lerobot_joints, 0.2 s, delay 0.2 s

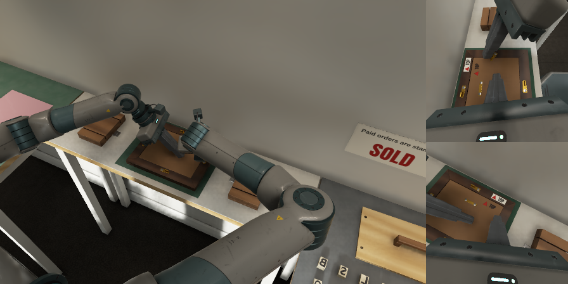R joints 81 35 -96 105 -127 63 59, 698 -112 40, 47 17 -86, 35 -94 1, 0. L joints 56 20 -58 89 -109 74 -25, 665 -37 34, 11 -56 -82, -98 -18 0, 0. Torso joints 728. Base. Camera 89 -417 897, 59 27 -76, 43 -90 2
{"right_j1.pos": 80.5, "right_j2.pos": 34.9, "right_j3.pos": -96.5, "right_j4.pos": 104.6, "right_j5.pos": -127.0, "right_j6.pos": 63.2, "right_j7.pos": 59.2, "right_grip.pos": 0, "left_j1.pos": 55.9, "left_j2.pos": 20.0, "left_j3.pos": -57.6, "left_j4.pos": 88.7, "left_j5.pos": -109.4, "left_j6.pos": 73.8, "left_j7.pos": -25.1, "left_grip.pos": 0, "t1.pos": 727.9, "forward.pos": 0.0, "left.pos": 0.0, "turn_left.pos": 0.0}

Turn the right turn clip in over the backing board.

{"right_j1.pos": 80.5, "right_j2.pos": 35.2, "right_j3.pos": -96.7, "right_j4.pos": 106.7, "right_j5.pos": -127.3, "right_j6.pos": 63.7, "right_j7.pos": 60.6, "right_grip.pos": 0, "left_j1.pos": 55.5, "left_j2.pos": 19.7, "left_j3.pos": -58.1, "left_j4.pos": 87.9, "left_j5.pos": -109.7, "left_j6.pos": 73.7, "left_j7.pos": -25.4, "left_grip.pos": 1, "t1.pos": 727.2, "forward.pos": 0.0, "left.pos": -0.1, "turn_left.pos": 0.0}
